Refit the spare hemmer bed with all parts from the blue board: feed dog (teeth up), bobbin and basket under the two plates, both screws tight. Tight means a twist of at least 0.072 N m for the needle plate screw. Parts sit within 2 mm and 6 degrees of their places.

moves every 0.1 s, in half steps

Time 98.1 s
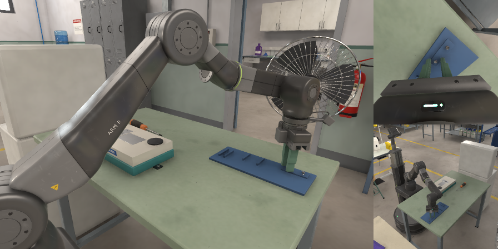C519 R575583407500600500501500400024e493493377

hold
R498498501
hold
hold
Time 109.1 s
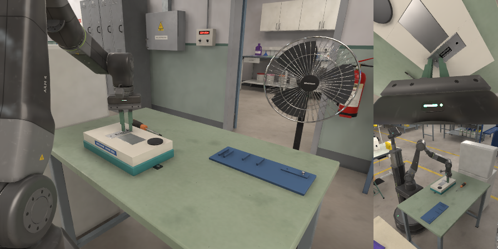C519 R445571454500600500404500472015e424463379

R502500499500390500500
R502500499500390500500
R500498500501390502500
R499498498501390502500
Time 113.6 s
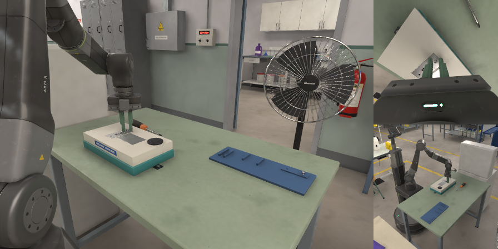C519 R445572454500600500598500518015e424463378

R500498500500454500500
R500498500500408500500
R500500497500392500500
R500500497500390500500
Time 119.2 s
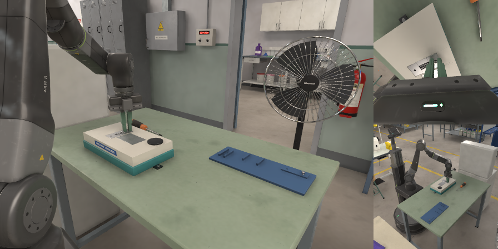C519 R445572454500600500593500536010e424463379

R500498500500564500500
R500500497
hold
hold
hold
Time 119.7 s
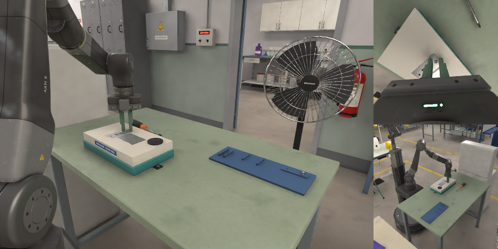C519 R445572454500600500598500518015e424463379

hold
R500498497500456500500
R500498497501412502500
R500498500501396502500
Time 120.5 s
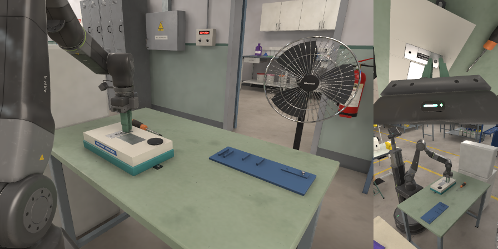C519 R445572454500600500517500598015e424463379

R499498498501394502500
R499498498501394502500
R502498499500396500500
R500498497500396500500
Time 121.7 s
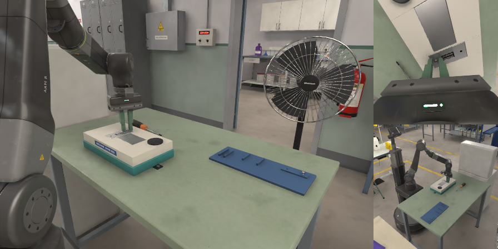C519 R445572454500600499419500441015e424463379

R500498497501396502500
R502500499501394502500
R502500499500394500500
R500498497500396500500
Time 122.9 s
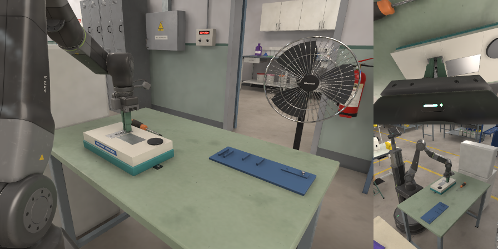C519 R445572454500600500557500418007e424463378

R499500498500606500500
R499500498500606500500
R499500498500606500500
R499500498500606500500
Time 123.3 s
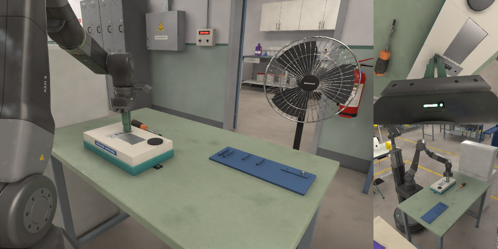C519 R445572454501600500480500402007e424463379

R499500498500604500500
R499500498501604502500
R499500498501606502500
R500500500500606500500
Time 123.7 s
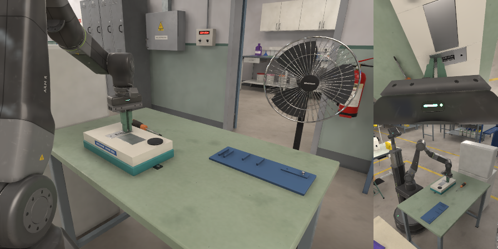C519 R445572454500600500416500445007e424463378

R500500500500604500500
R500500500500604500500
R500500500500604500500
R500500500502604499500
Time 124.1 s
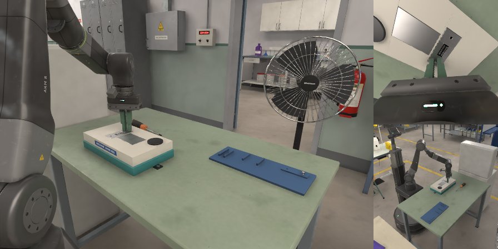C519 R445572454500600499402500521007e424463379

R500500500502606499500
R500500500500606500500
R500500500500604500500
R500500500502604499500
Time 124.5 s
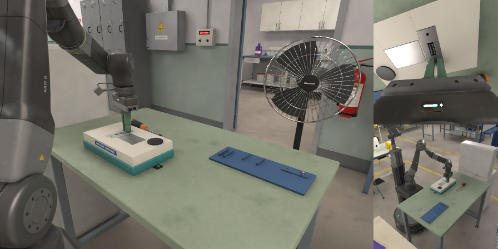C519 R445572454500600499446500584007e424463379

R500500500502606499500
R502500499502606499500
R502500499500604500500
R502500499500604500500
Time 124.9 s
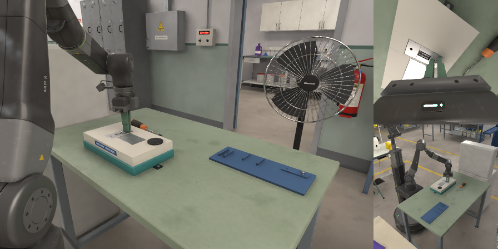C519 R445572454500600500513500599007e424463379

R502500499502604499500
R502500499502604499500
R502500499500606500510
R502500499500606500508
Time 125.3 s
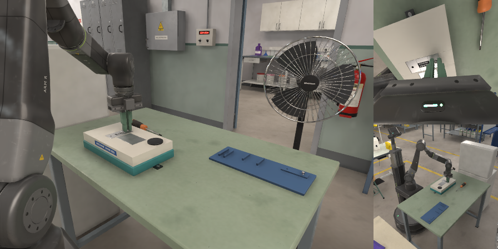C519 R445572454500600500585500552007e424463379

R500500497502598499500
R500500497502560499500
R500500497500520500500
hold
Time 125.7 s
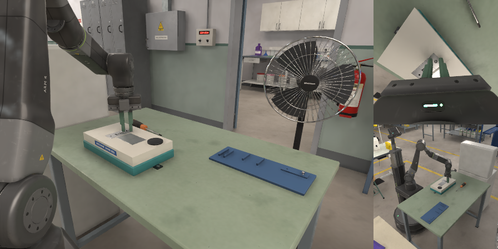C519 R445572454500600500598500518015e424463378

R502498499500500500500
hold
hold
R499498498
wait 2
R500498497500456500500
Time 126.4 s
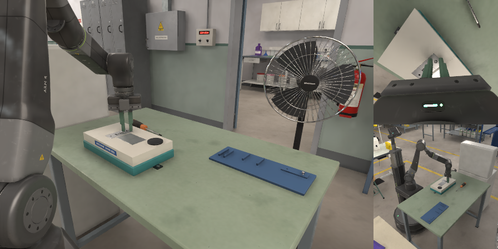C519 R445572454500600500598500522015e424463379

R500498497500412500500
R500500497500396500500
R500500497500396500500
R500498497500396500500
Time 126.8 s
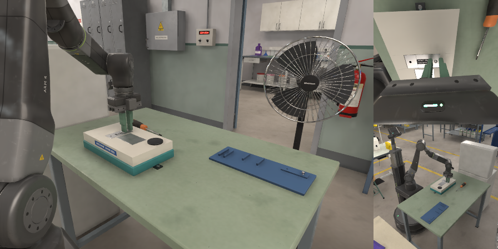C519 R445572454500600500554500584015e424463379

R500498500501394502500
R500498500501394502500
R500498497500396500500
R500498497500396500500
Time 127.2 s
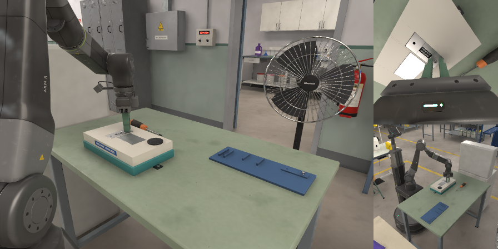C519 R445572454500600500478500598015e424463378

R500500497500396500500
R502500499500396500500
R500498497500394500500
R500498497500394500500
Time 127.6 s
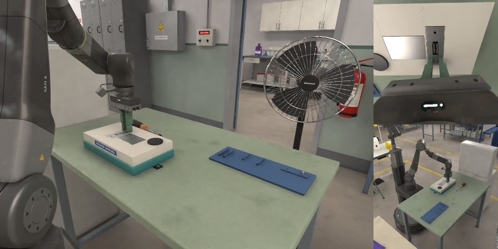C519 R445572454500600500415500553015e424463379

R500498497500396500500
R500498497500396500500
R500498500500396500500
R500498500500394500500
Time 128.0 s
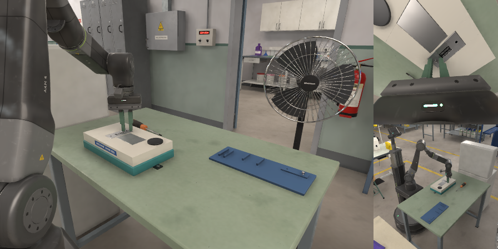C519 R445572454500600500403500477015e424463379

R500500497500394500500
R500500497500396500500
R500498497500396500500
R500498497501396502500
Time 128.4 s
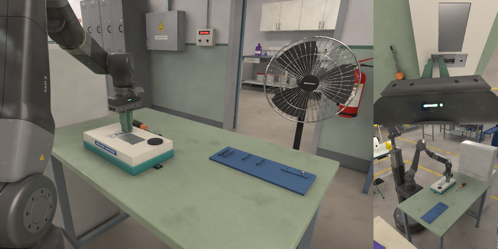C519 R445572454500600499449500414015e424463379

R500498497501396502500
R502498499500394500500
R500498500500394500500
R499500498500396500500
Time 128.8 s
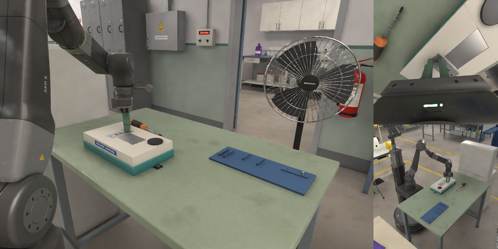C519 R445572454500600499525499403015e424463379

R500498497500396500485
R500498497501396502500
R502498499501410502500
R502500499502482499500
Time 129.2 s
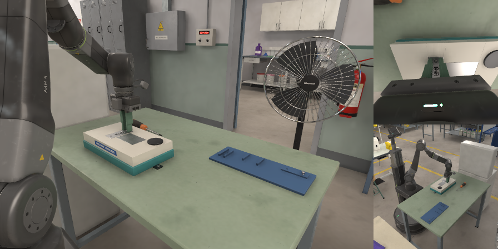C519 R445572454500600500579500439010e424463379

R500500497502562499500
R499500498500598500500
R499500498500604500500
R499500498500606500500
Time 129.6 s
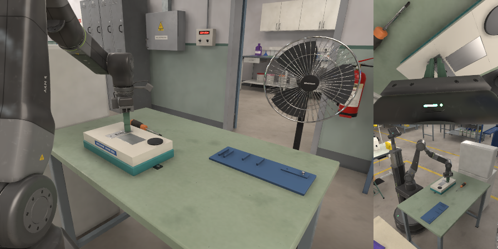C519 R445572454500600500530500405007e424463379

R499500498500606500500
R499500498500604500500
R499498498500604500500
R499498498501606502500
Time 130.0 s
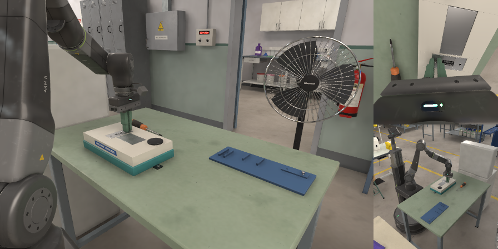C519 R445572454501600499453500412007e424463379

R499498498501606502500
R500498500500604500500
R500498500500604500500
R500498500500604500500
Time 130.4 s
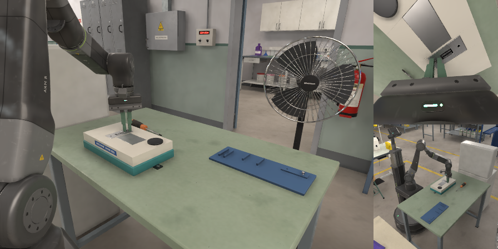C519 R445572454500600499404500472007e424463379

R500498500502604499500
R500498500502606499500
R500498500502606499500
R500498500501604502500
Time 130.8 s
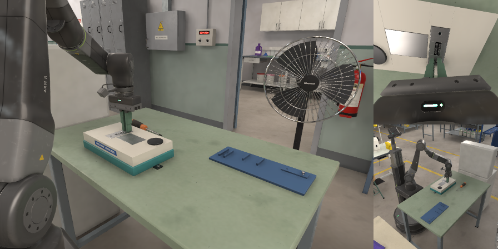C519 R445572454500600499418500557007e424463379

R500498500503604500500
R500498500502604499500
R500498500500604500500
R502498499500606500500
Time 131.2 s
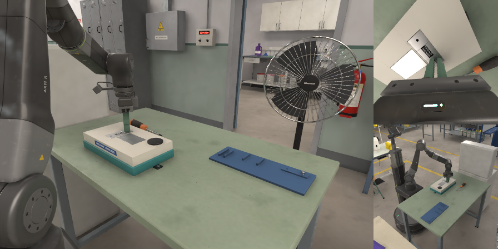C519 R445572454500600500473500596007e424463379

R502498499500606500500
R502498499502604499500
R502498499502604499500
R502498499500606500500
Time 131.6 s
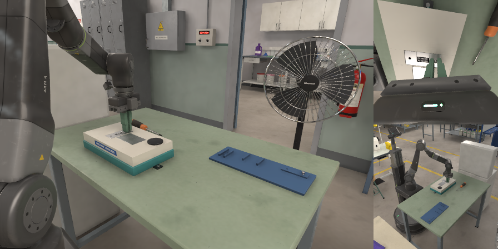C519 R445572454500600500549500587007e424463378

R500498500500606500515
R500500500502606499500
R502500499502598499500
R500498497500562500500
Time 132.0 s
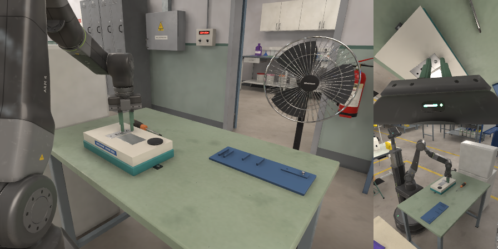C519 R445572454500600500596500528022e424463379

R500498497
hold
hold
hold
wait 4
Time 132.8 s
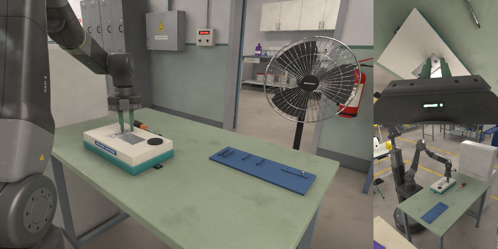C519 R445572454500600500598500518022e424463379

R509476495
R524458489
R553460476500492500500
R581474467500484500500
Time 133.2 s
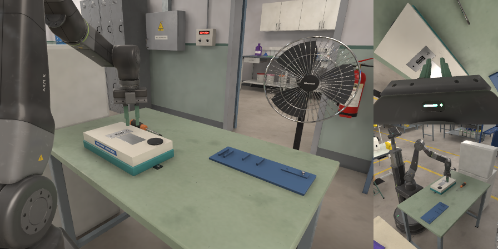C519 R453565450500600500597500523022e426462375

R597486462500476500500
R600496459500470500500
R600502459500466500500
R600504459500464500500
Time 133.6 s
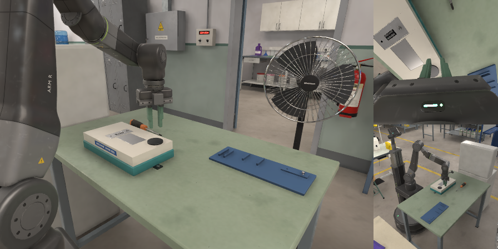C519 R472564443500600500591500541022e433461372

R600506462502462499500
R599506460502462499500
R599506460499462498500
R600506459499462498500
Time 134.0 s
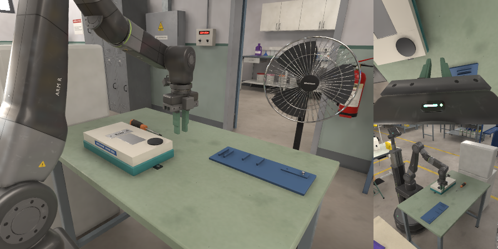C519 R497566433500600500573500568022e442463372

R599506460500462500500
R597504459500462500500
R597504459499462498500
R599506460500464497500
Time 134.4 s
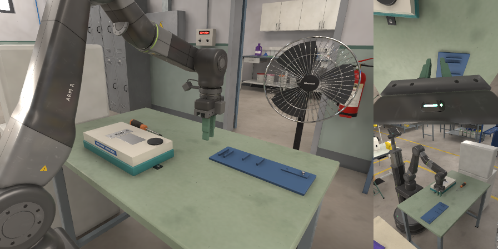C519 R516567426499600500554500584022e453466374

R599506460502464499500
R599504460500462500500
R599504460499462498500
R597506462499462498500
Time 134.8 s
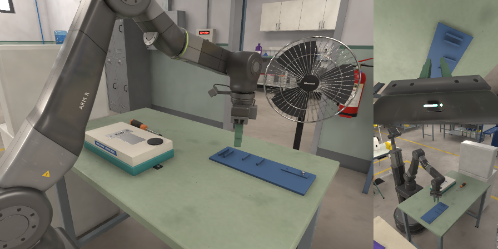C519 R541569416500600500525500597022e466472374

R596506460500462500500
R597506462502464499500
R599506460500464497500
R597508462499464498500
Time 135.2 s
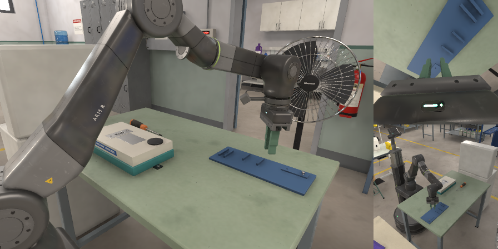C519 R563570407500600500497500600022e480480374

R591510464500470500500
R582514466502478499500
R569518471500486497500
R552522479499494498500
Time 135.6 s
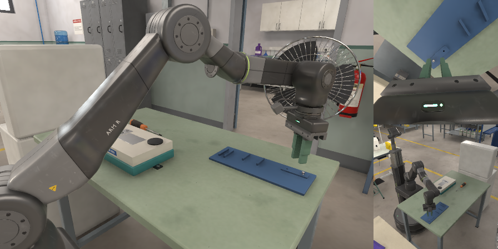C519 R580574400500600500482500598022e493491374

R531526488500498500500
R512528496
R502516499
hold
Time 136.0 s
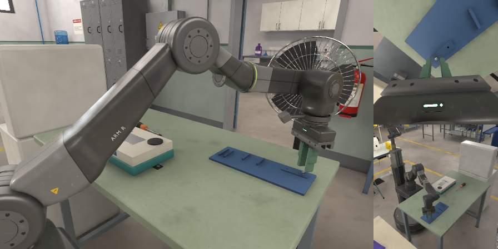C519 R583579399499600500482500598022e498496374

hold
hold
R497498500
R496498501
R494498502
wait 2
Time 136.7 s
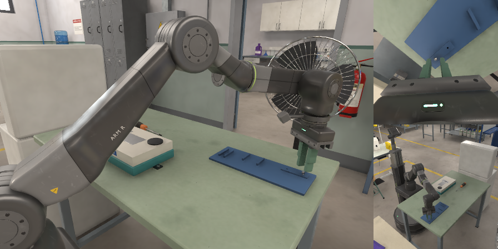C519 R583579400499600500482500598022e497496374

hold
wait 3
R497508500
R499518498
R499520498
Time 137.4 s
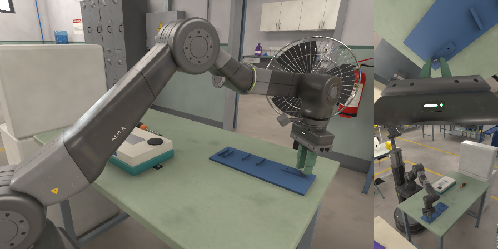C519 R583582399499600500482500598022e498497374

R499514498
R497506500
R497500500499500498500
hold
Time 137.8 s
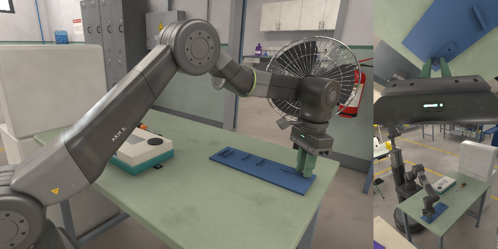C519 R583583399500600500482500598022e498497374

hold
hold
R498498501500500500478
hold
hold
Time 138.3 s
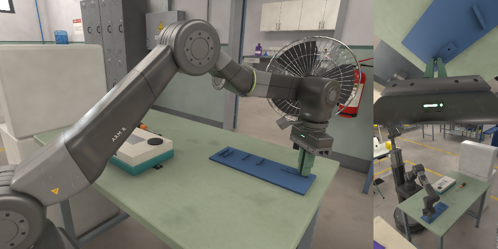C519 R583583400500600500482500598008e498497375

hold
hold
hold
R494472499
R487446503500498500500
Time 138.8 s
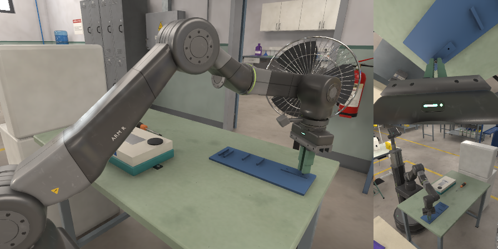C519 R583582399500600500482500598008e498496374

R456440512502494499500
R422452521500488500500
R401464527500478500500
R395478529500472500500
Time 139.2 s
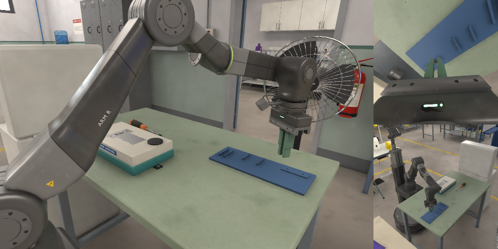C519 R566571404500600500470500595008e485484373

R394486527500466500500
R396488526500462500500
R399488527498462501500
R399490527500464503500
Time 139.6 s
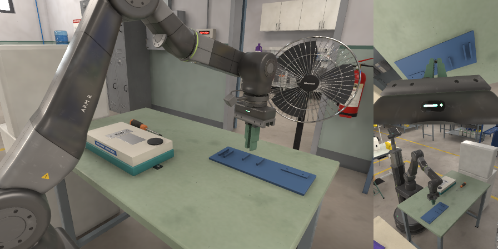C519 R546568410501600500448501585008e470473372

R399490527501464502500
R399490527500462500500
R397490528500462500500
R399490527501462502500
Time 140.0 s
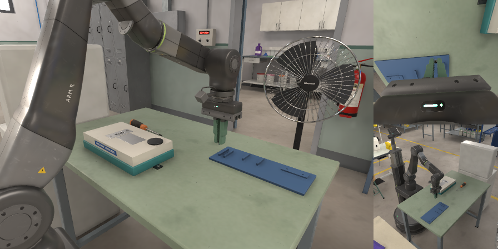C519 R521567417501600500423500564008e455466370

R399490527501462502500
R399490527500462500500
R399490527500464500500
R400490525498464501500
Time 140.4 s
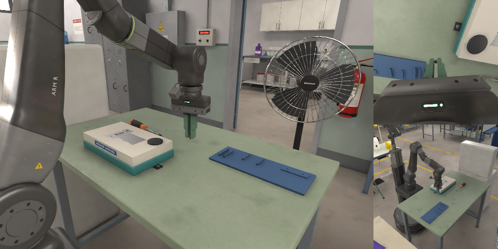C519 R502565422501600500410501543008e443461367

R400490525500462503500
R399490527501462502500
R397492525501462502500
R397492525500462500500
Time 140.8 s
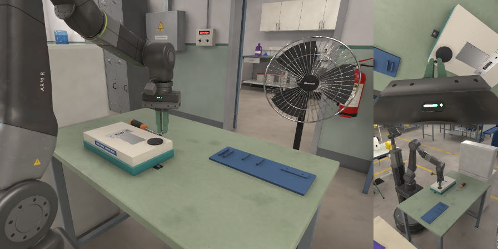C519 R477563429500600500401500512008e433458363

R400490525500464500500
R401490527501464502500
R400492528501462502500
R399494527500464503500
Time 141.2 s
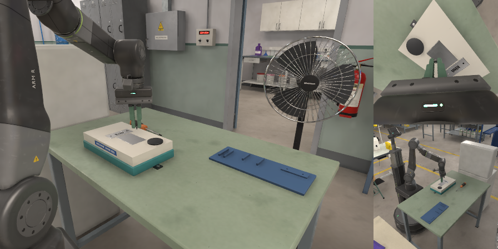C519 R455561435501600500401501483008e426457360

R402498524500470503500
R409502523501478502500
R424510520500486500500
R441518516
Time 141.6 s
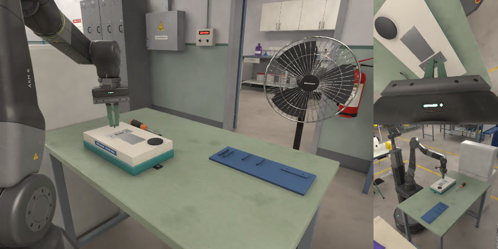C519 R437563440501600500405500469008e421457361

R466526509501498502500
R485528504
R497516500
hold
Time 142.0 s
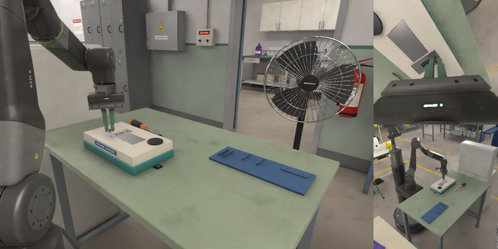C519 R433567441500600500405500468008e420458365

hold
hold
hold
R502500499
R503500498
R503500498
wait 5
